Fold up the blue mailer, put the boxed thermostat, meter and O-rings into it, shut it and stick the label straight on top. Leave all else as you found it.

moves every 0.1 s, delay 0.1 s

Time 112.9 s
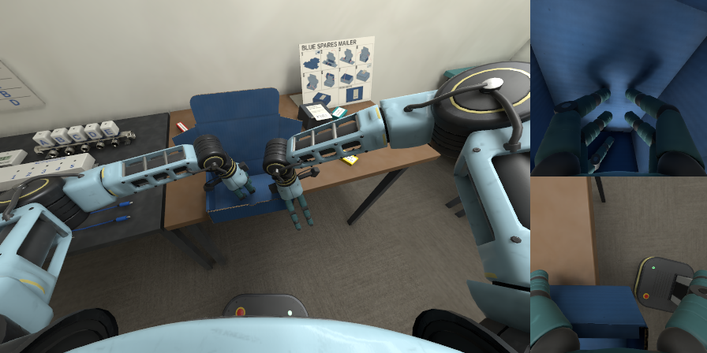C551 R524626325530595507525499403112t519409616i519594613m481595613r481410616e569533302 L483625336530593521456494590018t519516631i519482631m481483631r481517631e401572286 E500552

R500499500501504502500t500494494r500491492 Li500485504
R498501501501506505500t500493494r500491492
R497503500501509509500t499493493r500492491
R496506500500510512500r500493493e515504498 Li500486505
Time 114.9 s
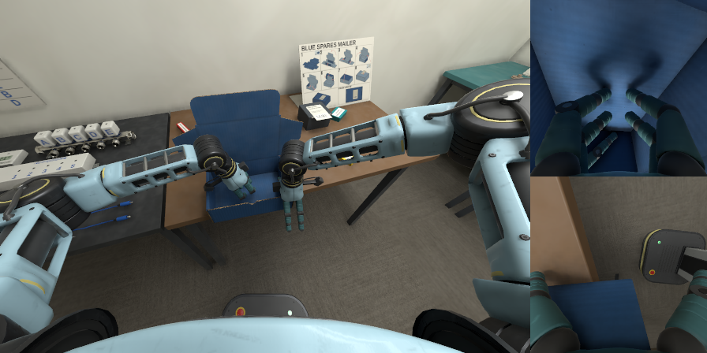C551 R520631325506600503512502401112t518406613i519594613m481591616r481405613e578538302 L483625337530593521456494590019t519518631i519482631m481482631r481518631e401573287 E500552

R502500500497495502500m500505495r500493491 L483492500495510507500i500485502
R502497499497494503500m500507493r500496494 L481493501494512508500i500492501
R501495499498494503500m500508492r500502502 L479497500493512510500i500507498
R501494499499494502500m500509492r500502502 L479498501493512510500i500512498
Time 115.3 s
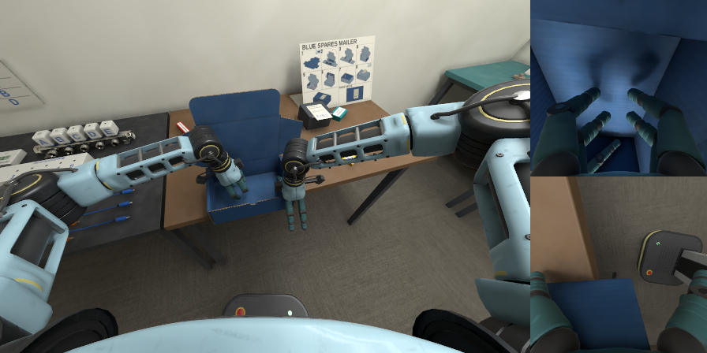C551 R520630324504600502518501402112t518406613i519594613m481589617r481403610e581537300 L478623336525596513466496594035t519519631i519468634m481481631r481519631e401570286 E500552

R499495507499495501500m500507495 L483499506495507507500i500511498
R496498515499496501500m500504496r500501500 L488499513i500507498
R494500522500497501500 L492500518499499501500
R494500524500497501500m500499501 L493501520500497501500
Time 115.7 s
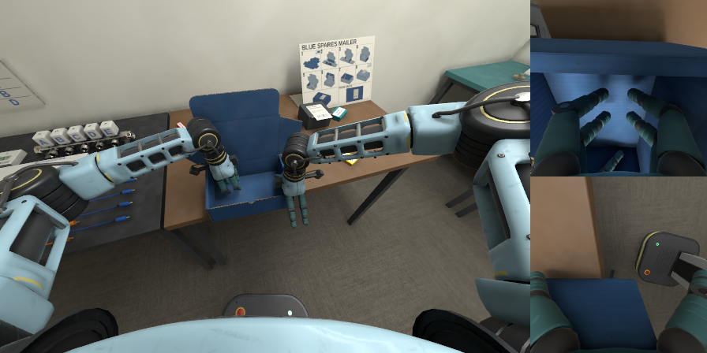C551 R520629326502600500524500403112t518406613i519594613m481595612r481405612e581538300 L472623338517598505475500597024t519519631i519479632m481481631r481519631e402568288 E500552

R495500525501497500500 L493500520500497500500i500501500
R495500524501497500500m500503497 L493500520500497500500
R494500524501497500500 L493500520501497500500
R495499522m500501499 L494499518501497500500
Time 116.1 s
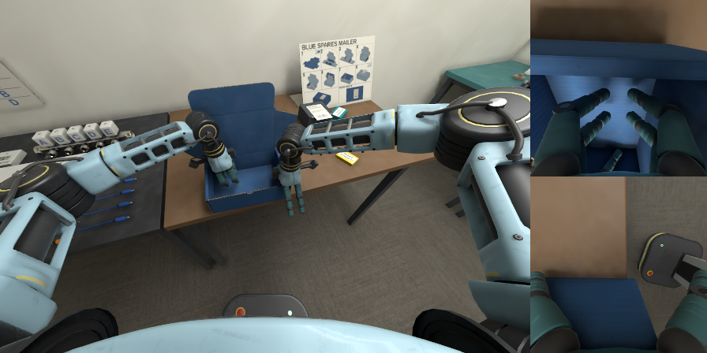C551 R517629336502600500528500404112t518406613i519594613m481594613r481409616e577541301 L468623346517598504472501596022t519519631i519481631m481481631r481519631e404568289 E500552

R497494513500498500500 L498495507
R500489503r500496497 L501491496
R501490498 L502491492
R501494497501500500500
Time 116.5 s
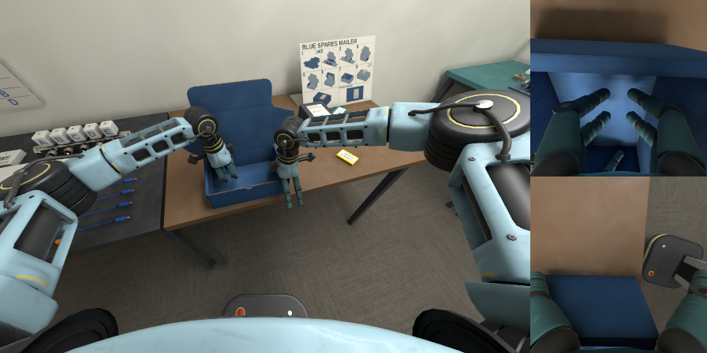C551 R516627340502600500530499405112t518406613i519594613m481594613r481407614e574542302 L468622348517598505470500595022t519519631i519481631m481481631r481519631e405567290 E500552

L501498497
hold
Rm500501500
hold
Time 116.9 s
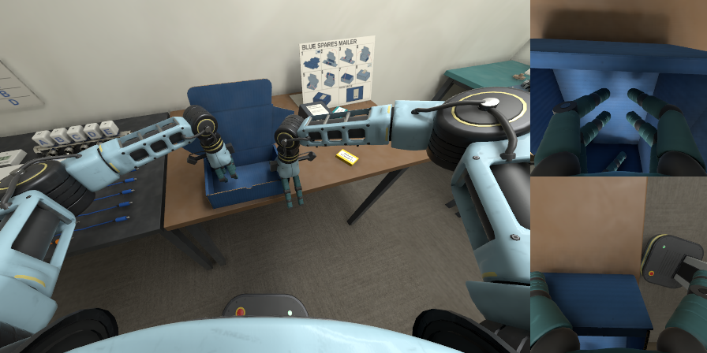C551 R516626340502600501530500405112t518406613i519594613m481595613r481405613e575541302 L468621347517598506470500595022t519519631i519481631m481481631r481519631e405567290 E500552

hold
R501500498 L501499499
R502500498 L502499499
Rm500499500
hold
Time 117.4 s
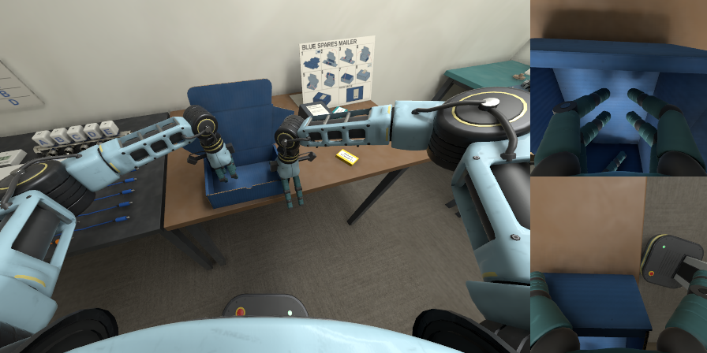C551 R516626340502600501530500405112t518406613i519594613m481595612r481405613e575541302 L468621347517598505470500595022t519519631i519481631m481481631r481519631e405567290 E500552

hold
hold
hold
R500498499 L500498499
R500492499e498492500 L500493499e502492501
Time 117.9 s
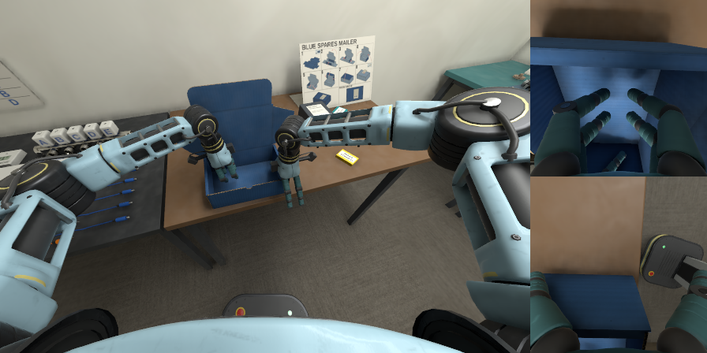C551 R517626340502600501530500405112t518406613i519594613m481591616r481405613e575541302 L468621347517598506470500595022t519519631i519481631m481481631r481519631e405567290 E500552

R500485499e498484500 L500485499e502484501
R501477498m500504497e498477500 L501477498e502476501
R501471498e500474500 L501471498e502473501
R501466499e500471500 L500467499e502471502
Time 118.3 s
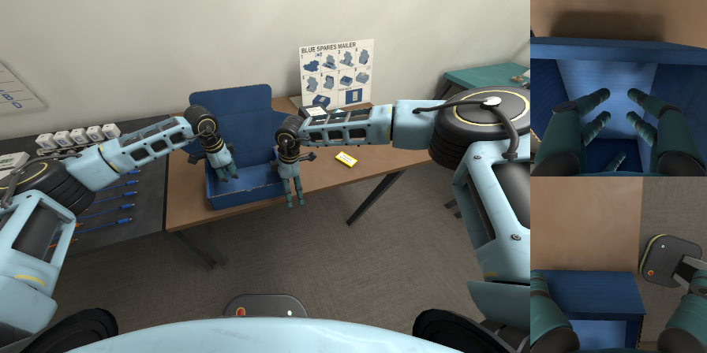C551 R517626340502600501530500405112t518406613i519594613m481592615r481405613e575540302 L468621347517598505470500595022t519519631i519481631m481481631r481519631e405566290 E500552

R500467499e500471500 L500467499e502471502
R500470499e499473500 L500470499e502472501
R500472499e499474501 L500472499e502473501
R500472499e499473500 L500472499e502473501
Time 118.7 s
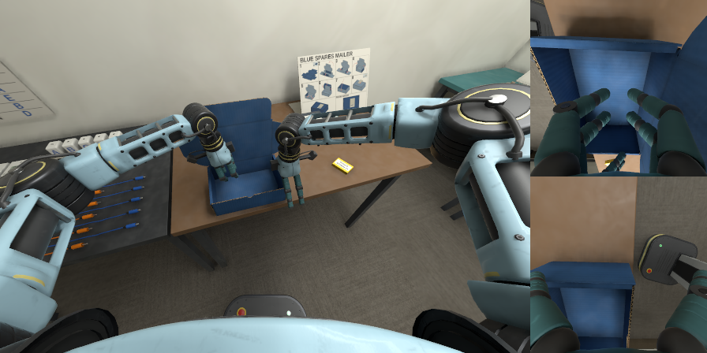C551 R517625340502600501530500405112t518406613i519594613m481595613r481405613e575539301 L468619347517598505470500595022t519519631i519481631m481481631r481519631e405566290 E500552

R501472499e499474500 L500472499e502473501
R501474499e499475500 L501473499e502474501
R501475499e499476501 L501475499e502475501
R500478499e498477501 L501478499e502476501
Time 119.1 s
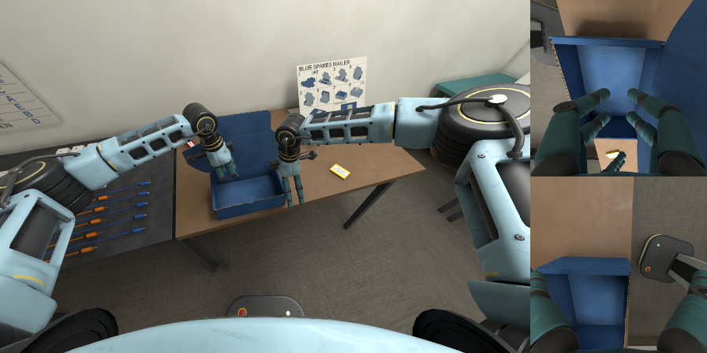C551 R517624340502600501530500405112t518406613i519594613m481595613r481405613e575539301 L468619347517598505470500595022t519519631i519481631m481481631r481519631e405566290 E500552

R500484499e498483501 L500484499e502481501
hold
hold
hold
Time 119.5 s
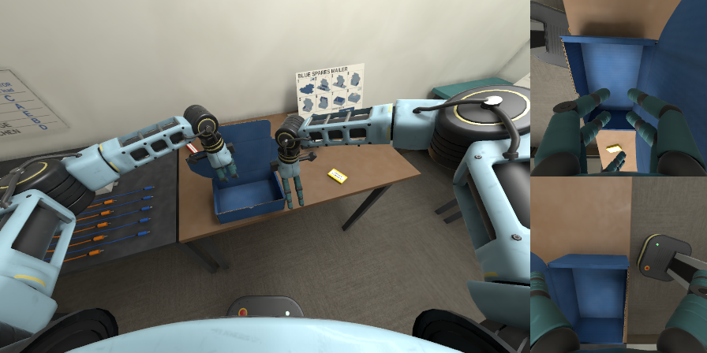C551 R517626340502600501530500405112t518406613i519594613m481595613r481405613e575540302 L468621347517598505470500595022t519519631i519481631m481481631r481519631e405566290 E500552

R523502498t500504503i500496503m500496503r500504503 L482499485499497502500
R546504496500499500500t500513509i500487509m500486509r500514509 L463498471498495504500
R562506495500498500500t500513509 L450497461498493505500
R566506494500497501500t500512507i500488507m500488507r500512507 L447497458498493506500
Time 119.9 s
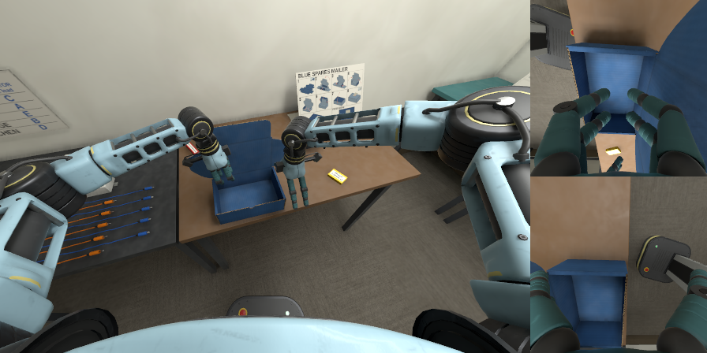C551 R523627340502600501530500405112t518412617i519590616m481590616r481410616e581540299 L463621343515599505467500595022t519519631i519481631m481481631r481519631e400566286 E500552

R567507495t500510506i500489506m500489507r500511507 L446498458497492506500
R567507496499498500500t500512507i500490506m500489507r500511507 L446498459496492506500
R567508496499498499500t500512507i500488508m500488508r500512508e540511473 L445498460496492506500
R566507496500498499500t500512504i500489506m500488505r500512505e538513471 L445498460496493506500
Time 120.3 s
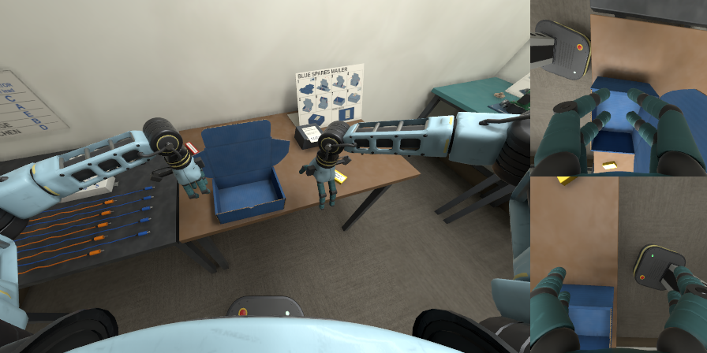C551 R546629339500600501533501406112t518427627i519576625m481575626r481425626e598541292 L444620329508600504459499591022t519519631i519481631m481481631r481519631e386563272 E500552

R566507495500498500500t500511502i500488504m500488503r500512503e536517469 L445498459497493506500
R567507495500498500500t500513500i500488501m500488501r500512501e532515468 L449497460497493505500
R568508495500498499500t500511500i500487501m500487501r500513501 L464498472497495504500
R567507496500498499500t500504500i500489500m500494500r500506500 L481499485
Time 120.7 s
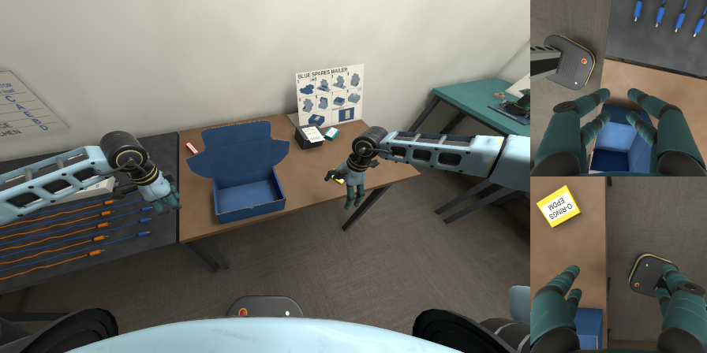C551 R570632338500600500536500407103t518443631i519562631m481561631r481439631e611546281 L425620315502600502451499587022t519519631i519481631m481481631r481519631e377558255 E500552

R567508496500498499500t500503500i500495500m500495500r500505500
R567508497500498500500t501500500i500499500m500499500r500501500
R567508496500498500500t500507500i500492501m500491501r500509501
R566507495500498500500t500501500i500498500m500497500r500503500
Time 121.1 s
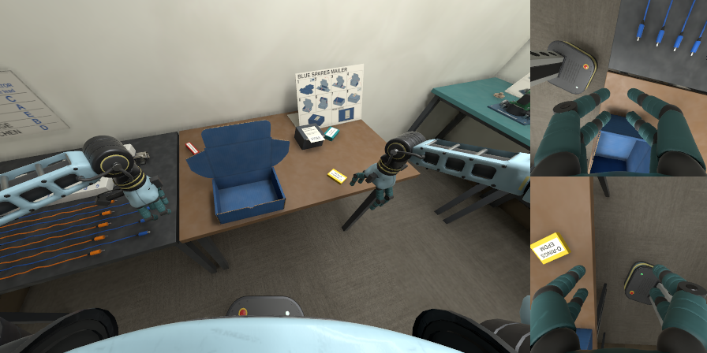C551 R593635338500600500539500408088t518449631i519553631m481553631r481447631e619550272 L421620312500600500449500586022t519519631i519481631m481481631r481519631e375557251 E500552

R566506494500498499500t500506501i500489501m500490501r500510501
R562506495500498499500t500498500i500501500m500502500r500498500
R543504497m500503499r500497499
R521502498i500505499m500504499
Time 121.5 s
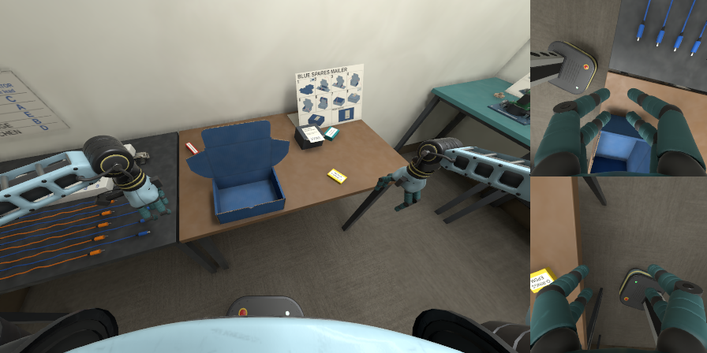C551 R617638337499600500541500409077t519453632i519546632m481546632r481454632e621552267 L420620312500600500449500586022t519519631i519481631m481481631r481519631e375557251 E500552

hold
hold
Rt500499500
hold
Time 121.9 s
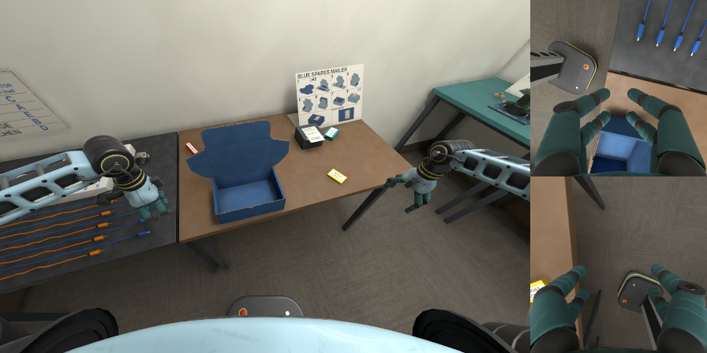C551 R622639336500600500541500409084t519450631i519551631m481550631r481449631e622553266 L421620312500600499449500586022t519519631i519481631m481481631r481519631e375557251 E500552

R500499500
Re499496502
L499500500
hold
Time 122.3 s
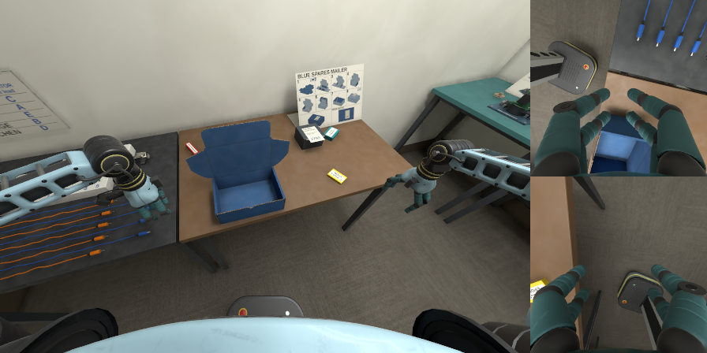C551 R622639337500600500541500409085t519449631i519551631m481550631r481449631e621553266 L420620312500600499449500586022t519519631i519481631m481481631r481519631e375557251 E500552

hold
hold
hold
B504496505
B511489513
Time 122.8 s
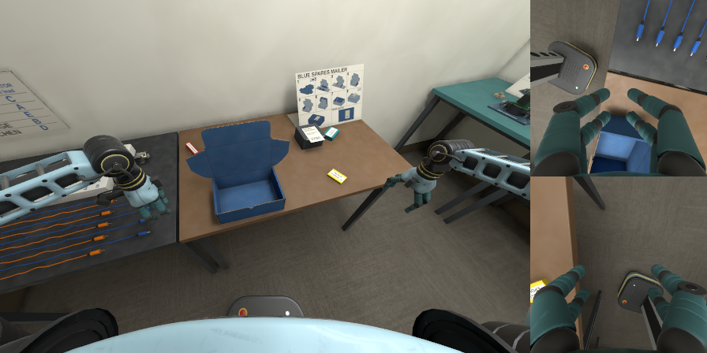C551 R622638337500600500541500409085t519449631i519551631m481550631r481449631e621552266 L420620312500600500449500586022t519519631i519481631m481481631r481519631e375557251 E500552

B519482522
B526475531
B533469538
B539464544
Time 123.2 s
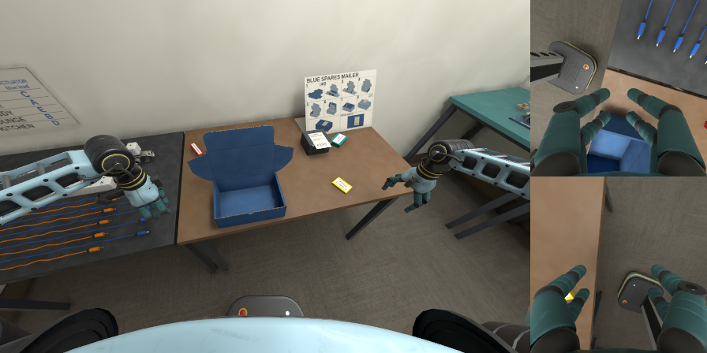C551 R622638337500600500541500409085t519449631i519551631m481550631r481449631e621552264 L421620313500600500449500586022t519519631i519481631m481481631r481519631e375557252 E500552

B543460550
B546458554
B548457555
B548456556
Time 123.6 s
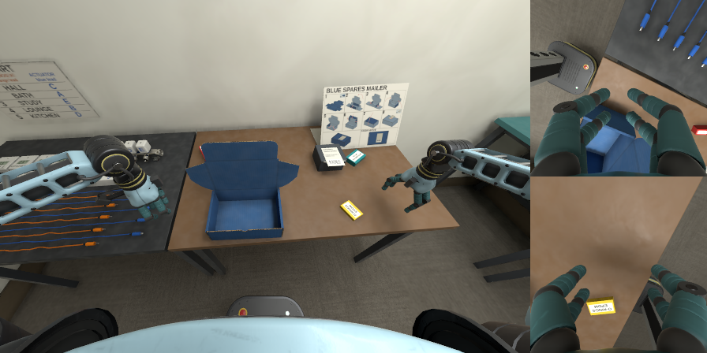C551 R622639337500600500541500409085t519449631i519551631m481550631r481449631e619552262 L420620312500600500449500586022t519519631i519481631m481481631r481519631e373557252 E500552

B547456555
B545459552
B542462547
R498498498 B536466542
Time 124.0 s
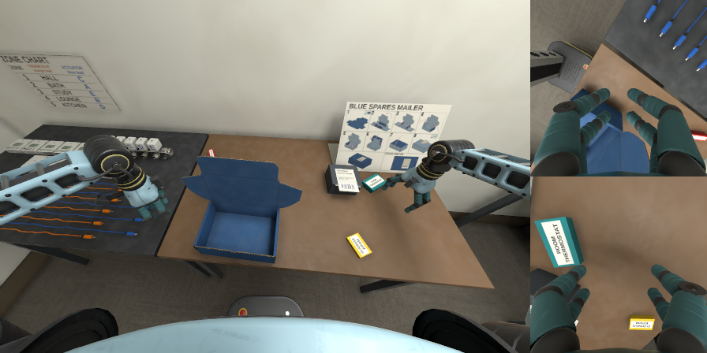C551 R622639337500600500541500409085t519449631i519551631m481550631r481449631e619552262 L420620312499600499449500586022t519519631i519481631m481481631r481519631e373557251 E500552

B530472536
B523478528
B516485518
B508492509
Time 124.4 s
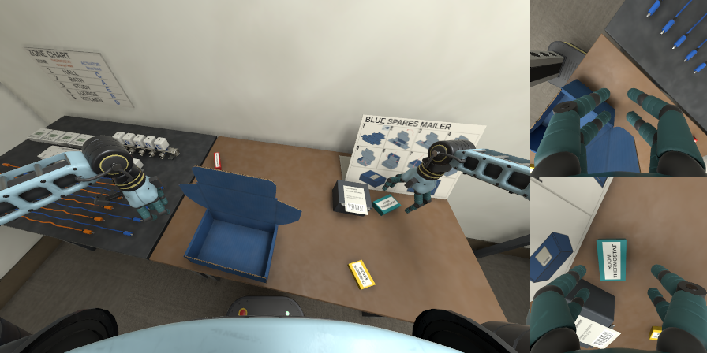C551 R622639336500600500541500409085t519449631i519551631m481550631r481449631e620552263 L420620311499600499449500586022t519519631i519481631m481481631r481519631e374557249 E500552

hold
hold
hold
hold
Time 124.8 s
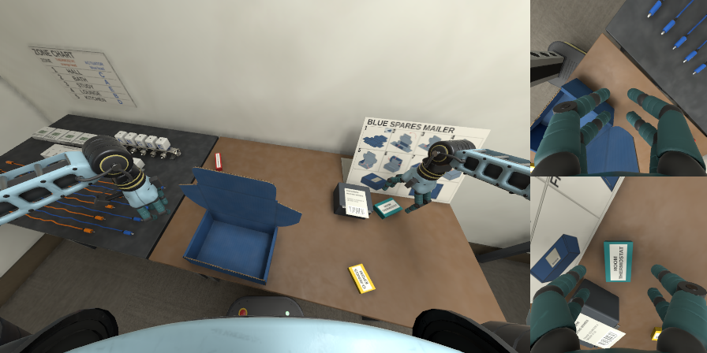C551 R622638336500600500541500409085t519449631i519551631m481550631r481449631e621552266 L420620312500600500449500586022t519519631i519481631m481481631r481519631e375557250 E500552

hold
hold
hold
hold
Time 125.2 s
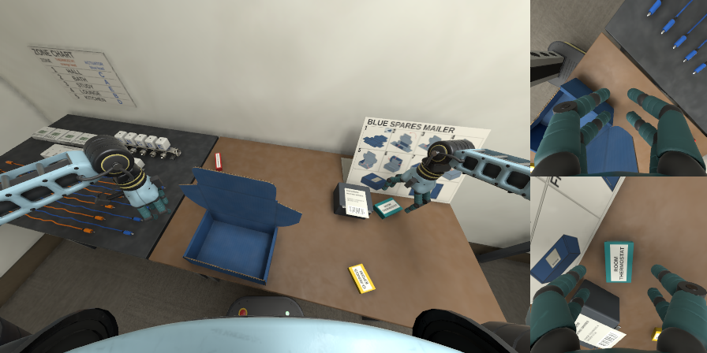C551 R622639337500600500541500409085t519449631i519551631m481550631r481449631e621552266 L420620312500600499449500586022t519519631i519481631m481481631r481519631e375557251 E500552

R498494499
R497491501
R497492501
hold
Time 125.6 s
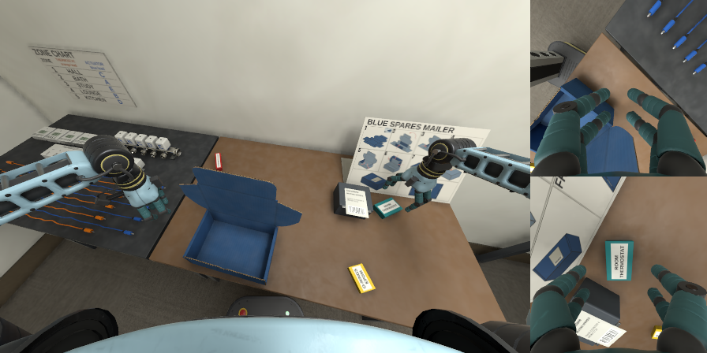C551 R622637337500600500541500409085t519449631i519551631m481550631r481449631e622552266 L420620312500600500449500586022t519519631i519481631m481481631r481519631e375557251 E500552

hold
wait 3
R499499500
hold
hold
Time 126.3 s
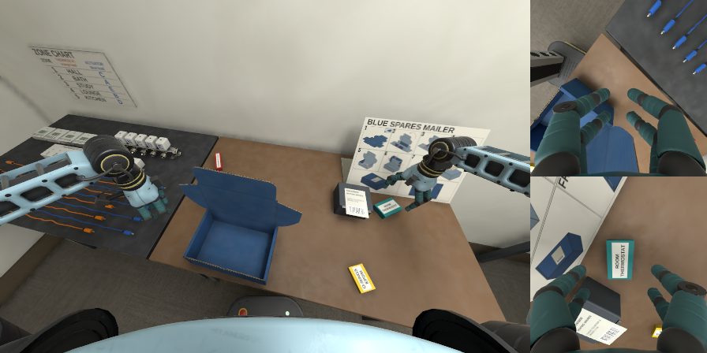C551 R621636337500600500541500409085t519449631i519551631m481550631r481449631e621552266 L420620312500600499449500586022t519519631i519481631m481481631r481519631e375557251 E500552

R499499499
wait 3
R500516497t500504500i500495500m500495500r500505500
R501534495500501500500
R502547495500502500500t500504500
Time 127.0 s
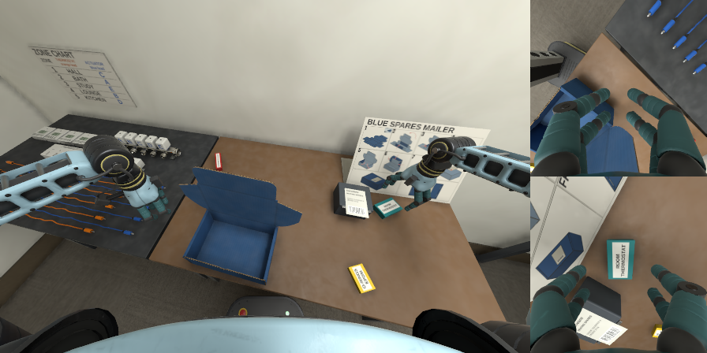C551 R621636337500600500541500409085t519449631i519551631m481550631r481449631e621552267 L420620312500600499449500586022t519519631i519481631m481481631r481519631e375557251 E500552

R502549496t500506500i500490500m500490500r500511500
R501542497t500500499i500499500m500499500r500502500
R500532497t500499500r500499500
R499518498t500499500
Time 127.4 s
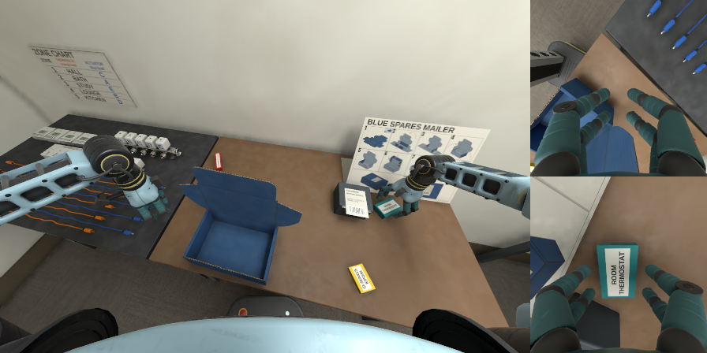C551 R622652336500600499540499408071t519456631i519543631m481542631r481458631e618558271 L420620312500600500449500586022t519519631i519481631m481481631r481519631e375557251 E500552

Rm500502500
hold
hold
Rt500505500i500495500m500495500r500505500
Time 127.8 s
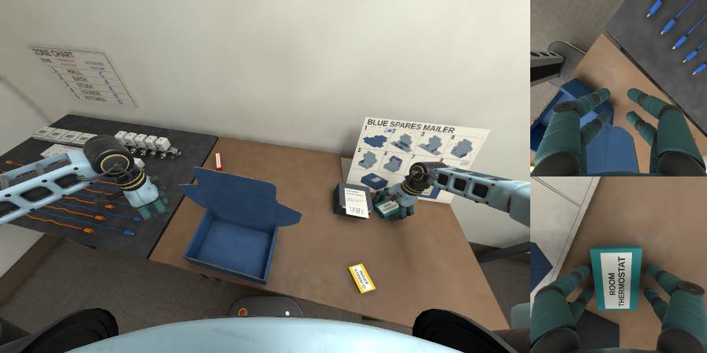C551 R622659336500600500540500408075t519455631i519545631m481545631r481455631e617560273 L420620312500600500449500586022t519519631i519481631m481481631r481519631e375557251 E500552

hold
Rt500505500i500495500r500505500
Rt500505500i500495500m500495500r500505500
Rt500505500i500495500m500495500r500505500
Rt500505500i500495500m500495500r500505500
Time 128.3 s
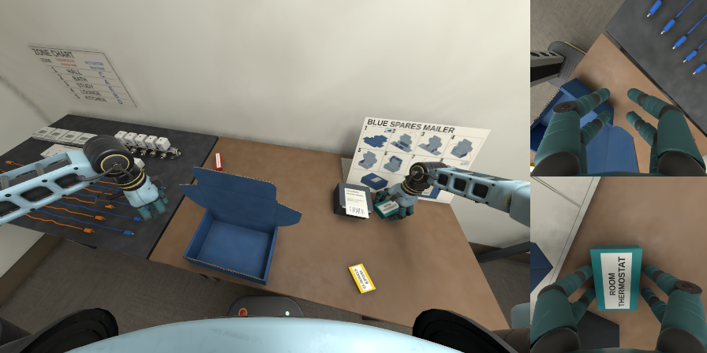C551 R622659336500600500540500408063t519461631i519540631m481540631r481460631e617560273 L420620312500600499449500586022t519519631i519481631m481481631r481519631e375557251 E500552

Rt500505500i500495500m500495500r500505500
Rt500505500i500495500m500495500r500505500
Rt500502500i500496500m500496500r500504500
Rt500507499i500488499m500488499r500511499
Rt500512497i500480496m500481496r500519496
Rt500514497i500479495m500479495r500521495
hold
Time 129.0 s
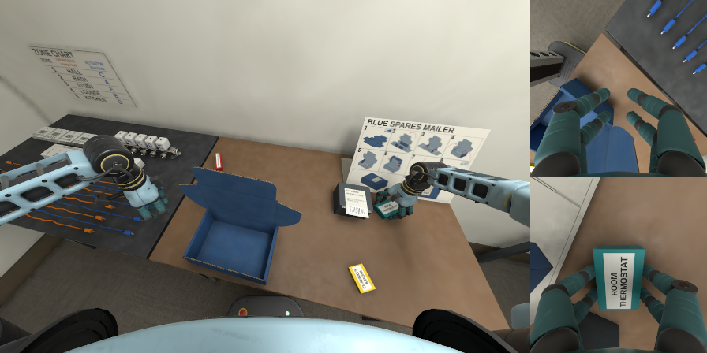C551 R622659336500600500540500408053t519466631i519535631m481534631r481466631e617560273 L420620312500600499449500586022t519519631i519481631m481481631r481519631e375557251 E500552

Rr500520496
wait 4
R500496499
R500481499
R498464498501501500500
R493449495501505500500
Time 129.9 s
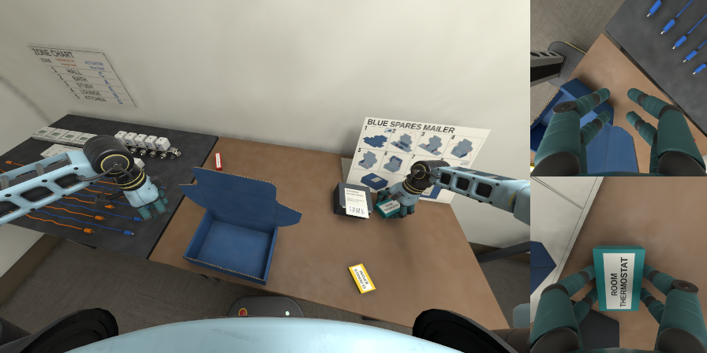C551 R622655336500600500540500408052t519466631i519535631m481534631r481466631e618559272 L420620312500600499449500586022t519519631i519481631m481481631r481519631e375557251 E500552

R486443490500510500500
R478445484499515500500
R471452479499519500500
R465462475499522500500
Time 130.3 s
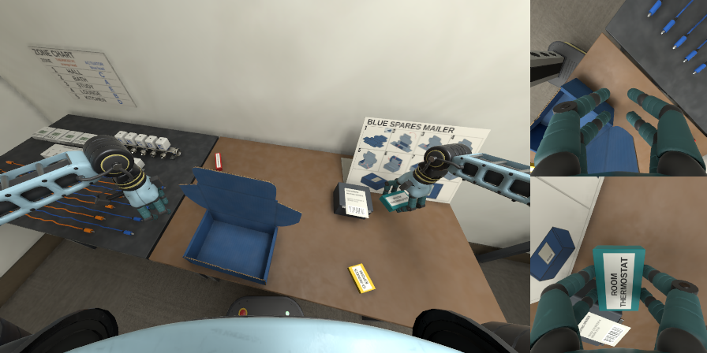C551 R616637332500600501528501404052t519466631i519535631m481534631r481466631e623553263 L420620312500600499449500586022t519519631i519481631m481481631r481519631e375557251 E500552

R460472472499523501500
R456481469499523501500
R453488467499523501500
R451493465499523501500
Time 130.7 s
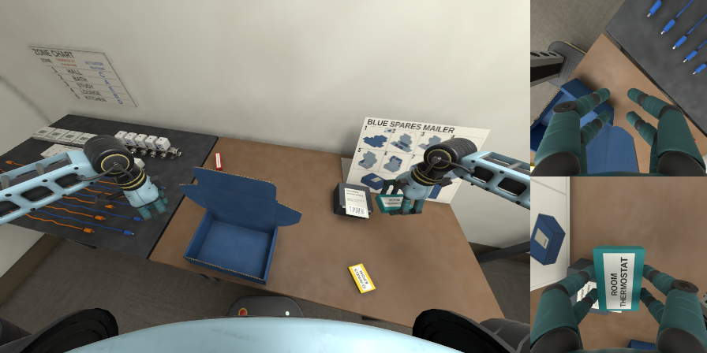C551 R603627323501600501501501400052t519466631i519535631m481534631r481466631e626552253 L420620312500600499449500586022t519519631i519481631m481481631r481519631e375557251 E500552

R449495465499523501500
R448496464499523501500
R449497464499523501500
R449497464499523501500
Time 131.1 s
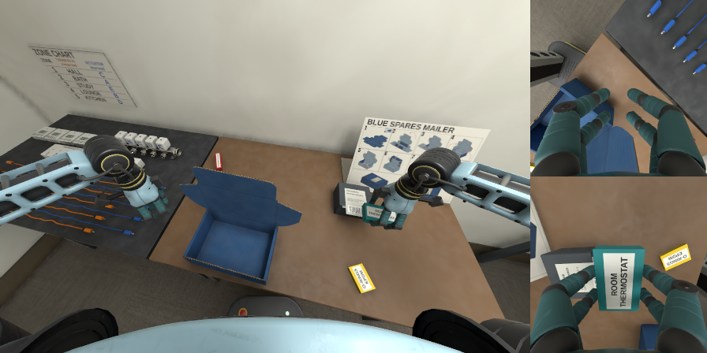C551 R587626312501600501476501403052t519466631i519535631m481534631r481466631e627553249 L420620312500600499449500586022t519519631i519481631m481481631r481519631e375557251 E500552

R452497466499521501500e498495510 Le499500501
R466498476499515501500
R482499486
hold
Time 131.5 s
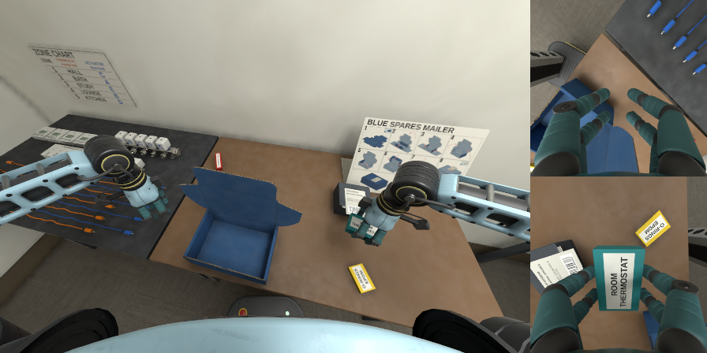C551 R572625301501600501453501412052t519466631i519535631m481534631r481466631e627552251 L420620312500600499449500586022t519519631i519481631m481481631r481519631e375557251 E500552

hold
hold
hold
B496504497
